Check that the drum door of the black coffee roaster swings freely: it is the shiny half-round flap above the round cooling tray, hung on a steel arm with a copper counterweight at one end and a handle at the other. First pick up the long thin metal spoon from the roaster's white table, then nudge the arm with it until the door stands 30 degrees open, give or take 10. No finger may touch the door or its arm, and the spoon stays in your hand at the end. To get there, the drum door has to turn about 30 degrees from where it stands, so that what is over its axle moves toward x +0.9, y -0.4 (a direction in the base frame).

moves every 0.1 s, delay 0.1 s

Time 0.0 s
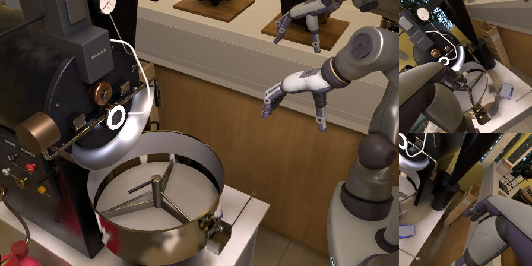C541 R575642519500600499416500555106t516488636i528615637m505616638r482616634 L556642428500600500584500445106t517512636i528385637m505384638r482384634

hold
Rm500498500
Rm500480500r501490502
Rm500458495r504459498
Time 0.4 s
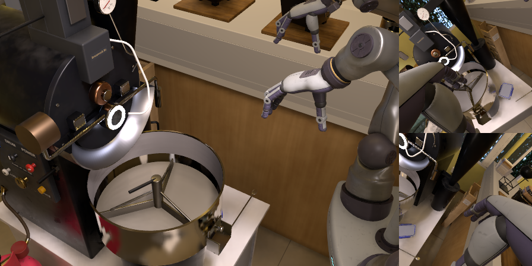C541 R575642519500600499416500555106t516488636i528615637m505614638r482616634 L556642428500600500584500445106t517512636i528385637m506384638r482384634

Rm500436476r506431479
Rm500442461r505432459
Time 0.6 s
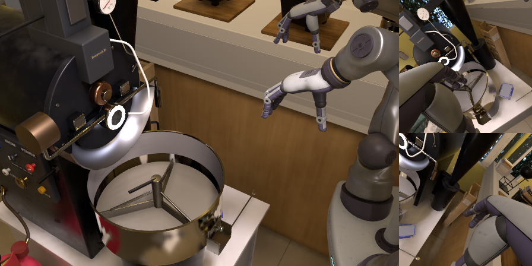C541 R575642519500600499416500555095t516488636i528615637m505585636r485589635 L556642428500600500584500445106t517512636i528385637m505384638r482384634

Rr503459464
Rr501483474
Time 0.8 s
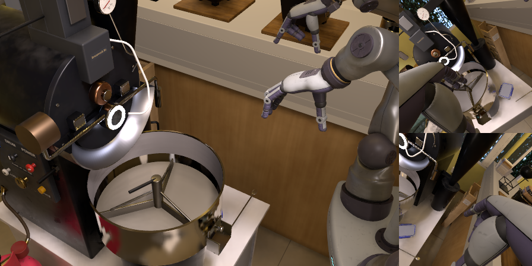C541 R575642519500600499416500555075t516488636i528615637m506543609r489540607 L556642428500600500584500445106t517512636i528385637m505384638r482384634

Rr500495488
Ri500499500r500497492
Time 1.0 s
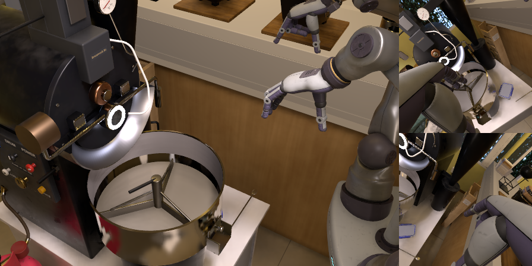C541 R575642519500600499416500555072t517488636i528615637m506537600r489532593 L556642428500600500584500445106t517512636i528385637m506384638r482384634

R492505498499500498500t500506501i499494501m500499499
R480514494498499496500t500511501i499488501
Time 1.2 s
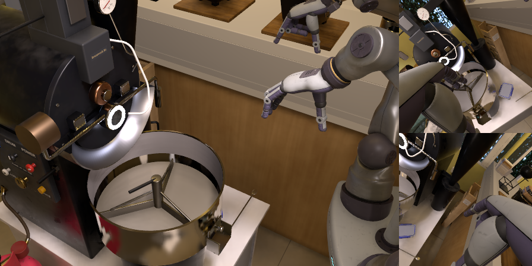C541 R575642519500600499416501555071t517488636i528614638m505537599r489531589 L556642428500600500584500445106t517512636i528385637m506384638r482384634

R469524491497498494500t500512501i499486501
R463532491496498492500t500512500i499489500
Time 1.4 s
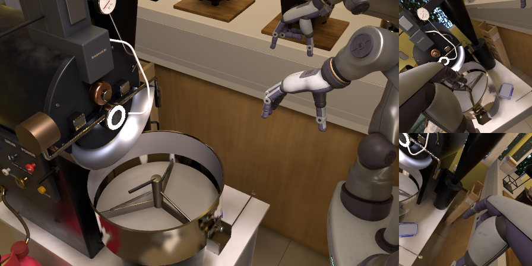C541 R570646517504600497416505554059t517496637i527606639m506536598r489530588 L556642428500600500584500445106t517512636i528385637m505384638r482384634

R461538492495497492500t500510498i499490496
R463541493493497492500t500510493i499490490
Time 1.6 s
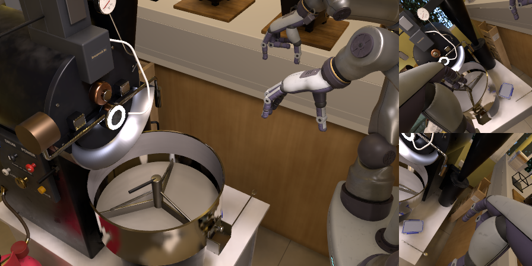C541 R561653515511599494416512552048t517503637i527598638m506536598r489530588 L556642428500600500584500445106t517512636i528385637m505384638r482384634

R467543494492497493500t500511485i499488481
R468546495492496495500t500513482i499488480
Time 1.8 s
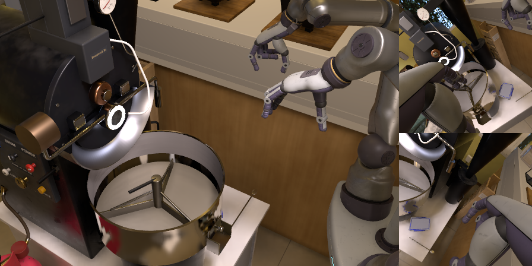C541 R554662513517598488415520549037t517510633i526591632m506536598r489530588 L556642428500600500584500445106t517512636i528385637m505384638r482384634

R472546496491496497500t500511485i499489486
R474549495490496497500t500510490i499490493
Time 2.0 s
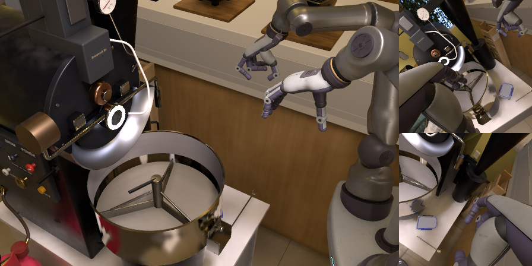C541 R548672512521596483415526545024t517519620i526583618m506536598r489530588 L556642428500600500584500445106t517512636i528385637m505384638r482384634

R478550495490496498500t500509495i499491498
R480550496491497500500t500506498i500498498m500500499r500500499
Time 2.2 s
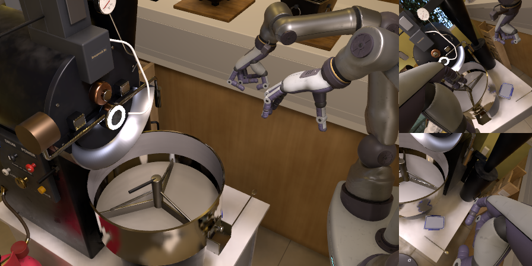C541 R542683511524594476414532540015t517525615i525576614m506536598r489530588 L556642428500600500584500445106t517512636i528385637m506384638r482384634

R483551497491497501500t501513495i499490494m500498496r500499496
R486552496491497502500t500501500i500499500m500500501r500500501
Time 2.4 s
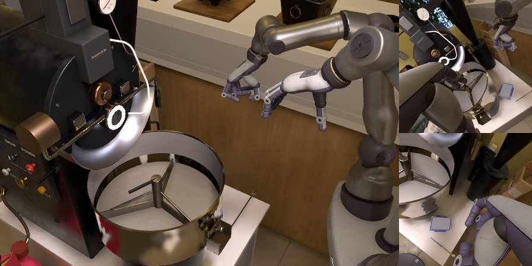C541 R537697509525592469413536535007t517531613i525573612m506536597r489530587 L556642428500600500584500445106t517512636i528385637m505384638r482384634

R489553496492498503500t500505498i499492497m500499499r500500499
R491553497493498504500t499495501i500503503m500501502r500501502
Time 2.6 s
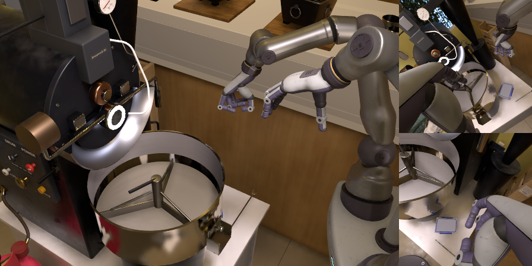C541 R535705508524590464412536531003t518533612i525570612m505535597r489530587 L556642428500600500584500445106t517512636i528385637m506384638r482384634

R494553498494499505500m500501501
R497554498496500506500t500496501
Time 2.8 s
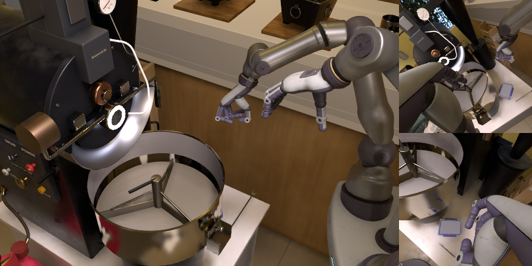C541 R533717508522589460411535528004t517532612i525569612m506536597r489531587 L556642428500600500584500445106t517512636i528385637m506384638r482384634

R501553497497500507500i500502501r500500501
R503551498498501506500
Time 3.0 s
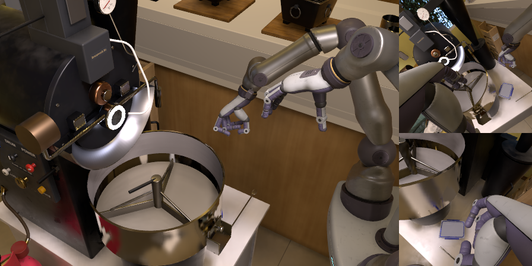C541 R532729507518589458409532528008t517530612i525572614m506536598r489531588 L556642428500600500584500445106t517512636i528385637m505384638r482384634

R505548499499502506500
R507546499501502506500
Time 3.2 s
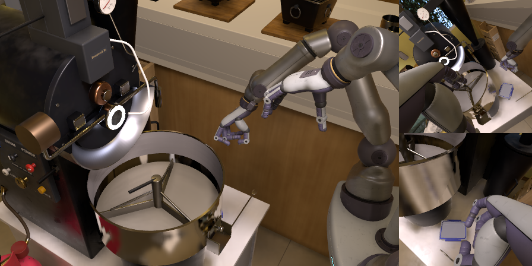C541 R533740507514589456408529528008t517530613i525572614m506536598r489531588 L556642428500600500584500445106t517512636i528385637m506384638r482384634

R509543499502503505500
R510541499502503505500
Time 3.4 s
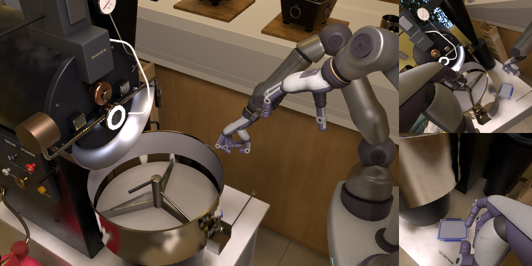C541 R535752507509590457408524530008t517530613i525572614m505536598r489531588 L556642428500600500584500445106t517512636i528385637m505384638r482384634

R512539500503504505500
R513538501505504504500
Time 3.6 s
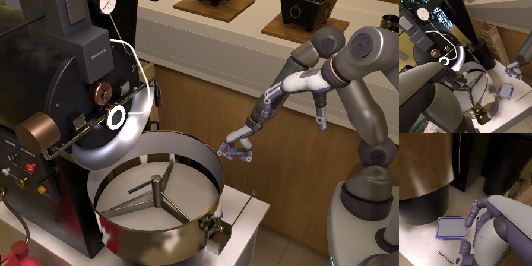C541 R536758506506591458408521532008t517530613i525572614m505536598r489531588 L556642428500600500584500445106t517512636i528385637m505384638r482384634

R514538501506505503500
R514536501506505502500
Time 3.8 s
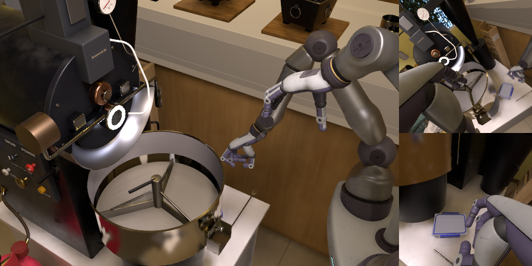C541 R539767507502592462408517536008t517530613i525572614m505536598r489531588 L556642428500600500584500445106t517512636i528385637m506384638r482384634

R514536502507506502500
R513536502509506501500
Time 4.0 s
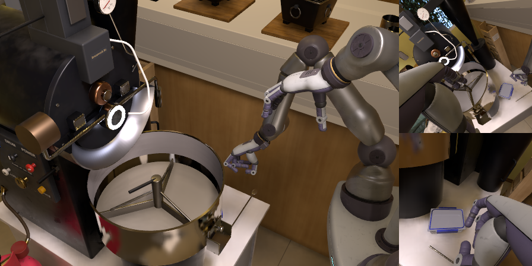C541 R542775507499594466410514541008t517530613i525572614m505536598r489531588 L556642428500600500584500445106t517512636i528385637m506384638r482384634

R512536502510507500500
R511537503511508499500
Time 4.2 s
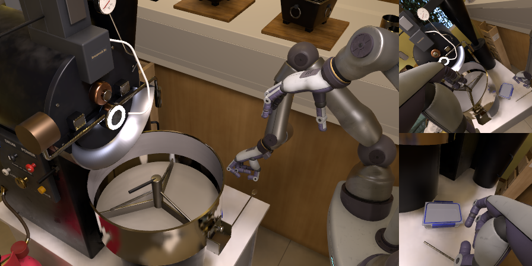C541 R545783508497596472412511546008t517530613i525572614m506536598r489531588 L556642428500600500584500445106t517512636i528385637m505384638r482384634

R511538503513509498500
R509539502514509498500
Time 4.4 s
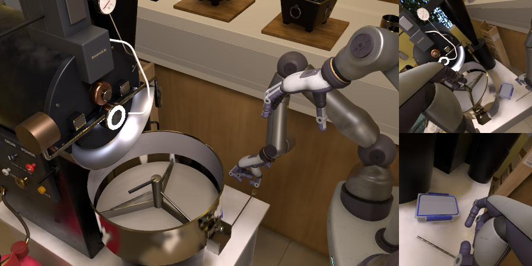C541 R547791509497598481415507552008t517530613i525572614m505536598r489531588 L556642428500600500584500445106t517512636i528385637m505384638r482384634

R506536501513508497500
R504529500511507497500
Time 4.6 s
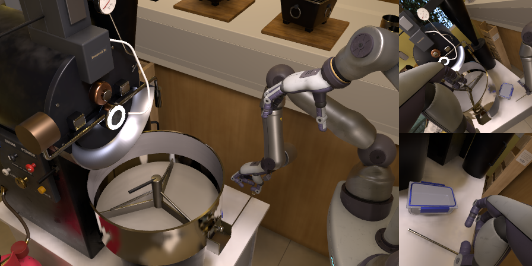C541 R549801510498600493420503559008t517530613i525572614m506536598r489531588 L556642428500600500584500445106t517512636i528385637m506384638r482384634

R502518498508505498500
R500508499504503499500
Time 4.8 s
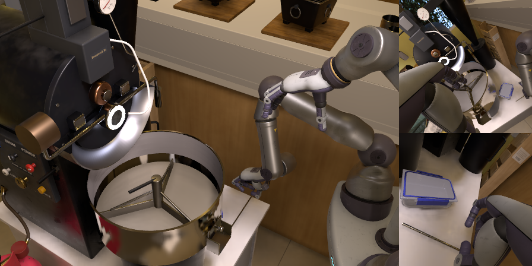C541 R550805510500600498422501562008t517530613i525572614m505536598r489531588 L556642428500600500584500445106t517512636i528385637m506384638r482384634

hold
R500500500
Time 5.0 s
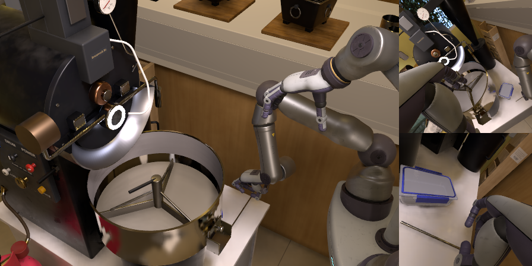C541 R550806510500600500423500563008t517530613i525572614m506536598r489531588 L556642428500600500584500445106t517512636i528385637m505384638r482384634

hold
R500506500
R500516502
